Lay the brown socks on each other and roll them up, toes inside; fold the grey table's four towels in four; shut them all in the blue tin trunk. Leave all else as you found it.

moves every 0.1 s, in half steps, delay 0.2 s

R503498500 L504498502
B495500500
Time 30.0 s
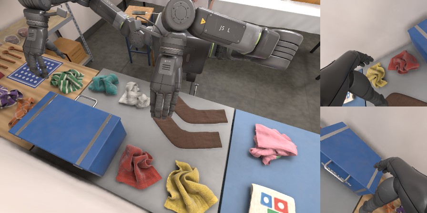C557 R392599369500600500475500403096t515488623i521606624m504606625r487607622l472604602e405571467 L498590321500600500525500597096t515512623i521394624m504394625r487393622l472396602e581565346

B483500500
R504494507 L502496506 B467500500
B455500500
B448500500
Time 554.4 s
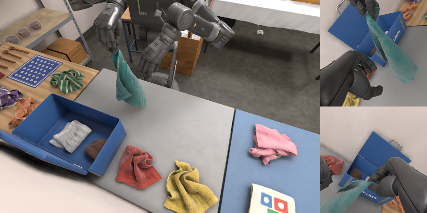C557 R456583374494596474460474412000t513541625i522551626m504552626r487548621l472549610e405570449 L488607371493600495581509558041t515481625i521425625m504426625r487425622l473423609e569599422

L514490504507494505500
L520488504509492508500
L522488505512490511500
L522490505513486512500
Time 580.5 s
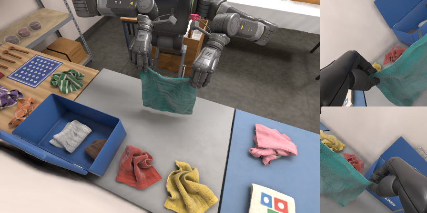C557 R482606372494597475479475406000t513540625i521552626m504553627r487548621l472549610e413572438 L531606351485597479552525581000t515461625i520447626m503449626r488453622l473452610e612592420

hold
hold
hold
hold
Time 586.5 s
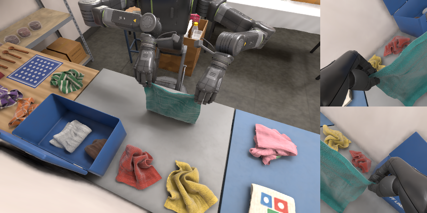C557 R485618361497599483479483404000t513540625i521552626m504553626r487548621l472549610e422579433 L535619340491599486553517583000t515461625i520447626m503449626r488453622l473452610e611596417

R486522475504500499500 L486522475503500497500
R486522475504500499500 L486522475503500497500
R486522475504500499500 L486522475505500496500
R486522475504500499500 L486520475505500496500
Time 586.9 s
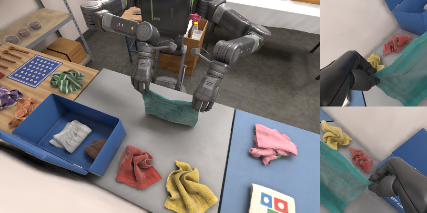C557 R482624355497599488479488403000t513540625i521552626m504553626r487548621l472549610e424582432 L533624334493599489553513584000t515461625i520447626m503449626r488453622l473452610e604598412

R486522475504500499500 L488520476503500497500
R488522476504500499500 L488522476503500497500
R489522475504500499500 L488524476503500497500
R488522476504500499500 L488522476503498497500e467500483
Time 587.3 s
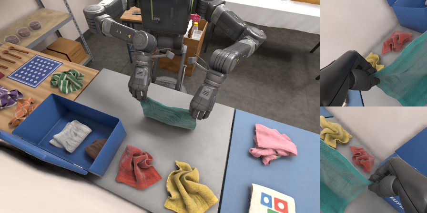C557 R480629349498600491479491403000t513540625i521552626m504553626r487548621l472549610e426585430 L531629329495600493553509584000t515461625i520448626m503449626r488453622l473452610e598599409

R488522476504500499500 L488522476503498497500e467496483
R488524476504500499500 L488522476503500497500e464500483
R488524476504500499500 L488524476505500496500
R488524476504500499500 L488524476505500496500
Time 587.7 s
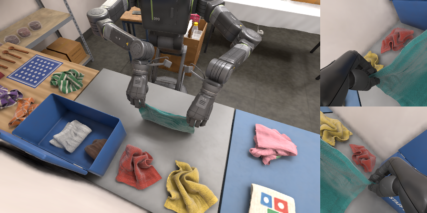C557 R478634344498600495479494402000t513540625i521552626m504553626r487548621l472549610e429588430 L529634324497600495553506585000t515461625i520448626m503449626r488453622l473452610e593599407

R489522478503500497500 L488522476503500497500
R489520481503500497500 L490518479503500497500
R488516484504500499500 L491516484
R494510490 L494510490502500499500
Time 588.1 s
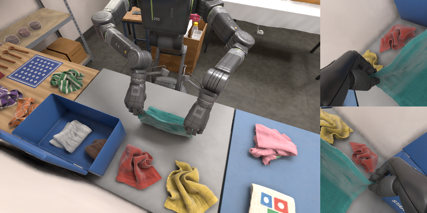C557 R476639339500600498479498402000t513540625i521552626m504553626r487548621l472549610e433591428 L527639318499600499553502585000t515461626i520448626m503449626r488453622l473452610e586600404

R498506494 L495506494
R496502498 L496500498
hold
hold
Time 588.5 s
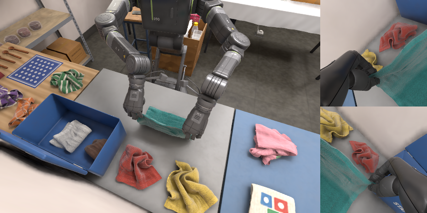C557 R475642336500600500479500402000t513540625i521552626m504553626r487548621l472549610e436593428 L525642316500600500553500585000t515461626i520448626m503449626r488453622l473452610e580600402

hold
R500498503
hold
hold
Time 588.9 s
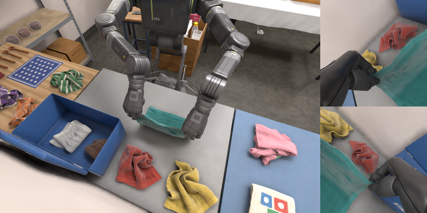C557 R475642336500600500479500402000t513540625i521552626m504553626r487548621l472549610e436593428 L525642316500600500553500585000t515461626i520448626m503449626r488453622l473452610e580600402

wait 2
R500500506 L500500506
R499504508497502500500 L502506509498498501500
R501512510496502501500 L505514512496496501500
R502518514493502501500e485506505 L506518516493496504500
R504522517491502502500e484508506 L509520519491496505500
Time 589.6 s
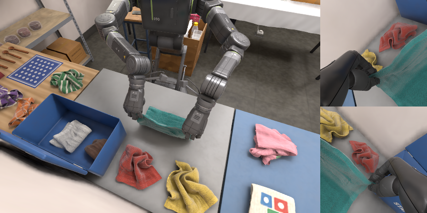C557 R475643337500600499478499402000t513540625i521552626m504553626r487548621l472549610e435594428 L526643317499600499552501585000t515461626i520448626m503449626r488453622l473452610e583601403

R503524519491502502500e481510506 L510522521491496505500
R505524522489500502500 L508524522491496505500
R504522523489500502500 L510524523491496505500
R508518525489500502500 L508518525490498506500
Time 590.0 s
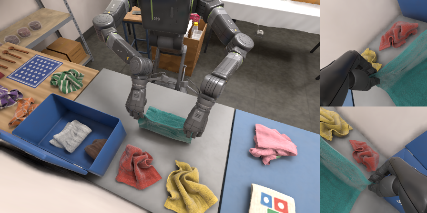C557 R476647339498600494478494403000t513540625i521552626m504553626r487548621l472549610e432595429 L527647319497600494550507586000t515461625i520448626m503449626r488453622l473452610e588604406

R508520528489502502500 L508518528490500506500
R509520529487500503500 L509518529490500506500
R508520528487500503500 L511518528490500506500
R507518526490500503500 L509518526490500506500
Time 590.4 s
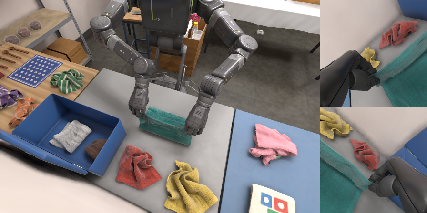C557 R478652343497599485477485404000t513541625i521552626m504553626r487548621l472549610e428597430 L529652323493599487548515586000t515461625i520448626m503449626r488453622l473452610e596609410

R508516525491500502500 L507516523490500506500
R506512519491500502500 L506512519493500504500
R502508514 L503506513494500502500
R499502508497500500500 L501500507
